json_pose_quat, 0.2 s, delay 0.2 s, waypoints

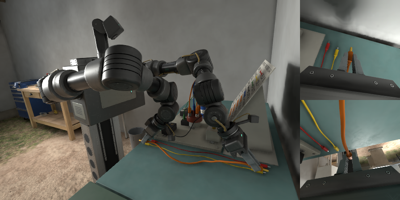R 287 0 864, -63 -12 -77, 18 -98 0, 14. L 712 86 862, 59 13 -80, 23 -97 0, 14. Base. Camera 783 -455 1237, -67 69 -26, 73 67 -9
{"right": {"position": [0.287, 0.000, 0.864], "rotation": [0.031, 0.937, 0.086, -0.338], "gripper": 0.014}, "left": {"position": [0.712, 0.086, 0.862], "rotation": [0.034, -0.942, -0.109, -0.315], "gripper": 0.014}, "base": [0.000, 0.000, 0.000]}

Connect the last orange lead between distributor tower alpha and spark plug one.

{"right": {"position": [0.301, 0.000, 0.954], "rotation": [0.012, 0.975, 0.060, -0.215], "gripper": 0.000}, "left": {"position": [0.647, 0.067, 0.952], "rotation": [0.020, -0.976, -0.182, -0.118], "gripper": 0.000}, "base": [0.000, 0.000, -0.001]}
